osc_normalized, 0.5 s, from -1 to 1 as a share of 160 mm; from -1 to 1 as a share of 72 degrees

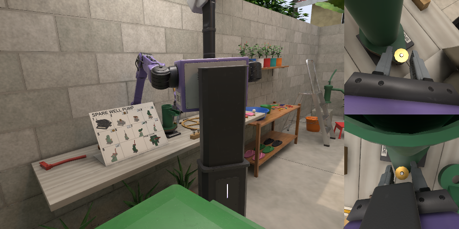R 493 115 883, -34 28 -90, 64 77 0, 39. L 418 243 882, -15 -71 -69, -98 21 0, 39. Base. Camera -929 364 1282, 96 -16 -23, -17 -98 -5

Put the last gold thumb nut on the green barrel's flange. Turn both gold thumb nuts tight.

[0.002, 0.000, -0.004, 0.000, 0.000, 0.000, 0.17, -0.002, 0.000, -0.003, 0.000, 0.001, 0.004, 0.17, 0.000, 0.000, 0.000]
